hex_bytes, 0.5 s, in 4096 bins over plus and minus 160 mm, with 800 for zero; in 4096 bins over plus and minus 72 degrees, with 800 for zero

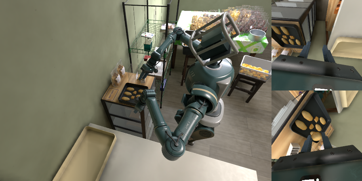R -20 839 880, -55 78 -28, -60 -61 -52, 33. L -55 826 581, -36 91 21, -50 0 -87, 42. Base. Camera 1874, -6 74 67, 100 8 0

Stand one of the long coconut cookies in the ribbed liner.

55468E6018C1AD5C20B7B8008008008008008009EE800800800
